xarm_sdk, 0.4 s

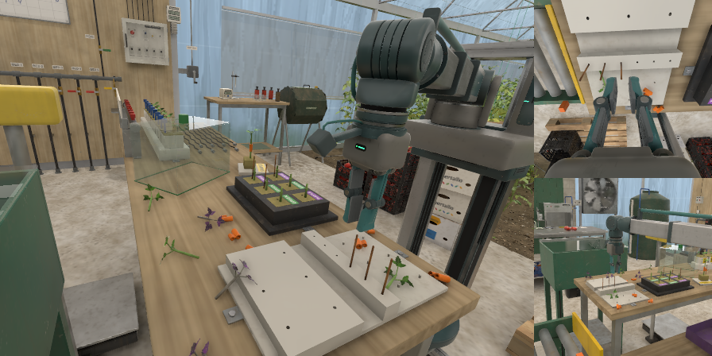R 791 291 984, -1 -1 -100, 0 -100 1, 16. Camera 1099 543 1174, -46 -81 -35, -88 47 7
arm.set_servo_cartesian([790.7, 291.2, 983.7, 179.6, 0.4, -0.2])
arm.set_gripper_position(142)

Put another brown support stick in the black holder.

arm.set_servo_cartesian([789.6, 293.6, 977.7, 179.9, 0.3, -0.2])
